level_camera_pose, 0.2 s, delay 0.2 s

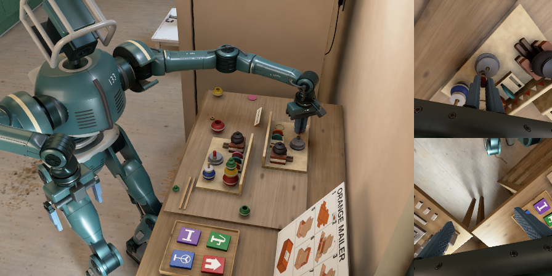R -342 827 692, 0 100 0, 68 0 74, 110. L 325 992 1206, -1 100 1, -95 -1 -31, 11. Base. Camera 1088, -1 65 76, 100 2 0
R415707423500600500568500574110 L581748551499600501405499469011 B500500500

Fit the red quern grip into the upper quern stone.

R414707423 L581750551499600501405499469000
